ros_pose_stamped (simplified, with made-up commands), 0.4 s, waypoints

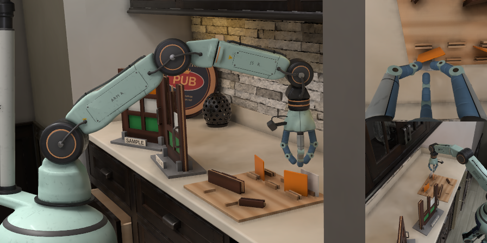R 421 -480 114, 1 0 -100, 83 55 1, 20, tips 0 -18 147, 16 9 147, -16 9 147. Base. Camera -1045 -1320 615, 74 64 -22, 65 -76 -5
pose: {position: {x: 0.4214, y: -0.4796, z: 0.1135}, orientation: {x: 0.473, y: 0.881, z: 0.005, w: 0.005}}
gripper: {position: 0.0201}
thumb: {thumb_x: 0.0000, thumb_y: -0.0176, thumb_z: 0.1465}
index: {index_x: 0.0158, index_y: 0.0091, index_z: 0.1467}
middle: {middle_x: -0.0158, middle_y: 0.0094, middle_z: 0.1465}
base: {forward: 0.0000, left: 0.0000, turn_left: 0.000}

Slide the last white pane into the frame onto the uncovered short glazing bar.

pose: {position: {x: 0.4369, y: -0.5081, z: 0.1090}, orientation: {x: 0.469, y: 0.883, z: 0.001, w: 0.000}}
gripper: {position: 0.0197}
thumb: {thumb_x: 0.0000, thumb_y: -0.0173, thumb_z: 0.1469}
index: {index_x: 0.0152, index_y: 0.0086, index_z: 0.1472}
middle: {middle_x: -0.0157, middle_y: 0.0090, middle_z: 0.1469}
base: {forward: 0.0000, left: 0.0008, turn_left: 0.000}
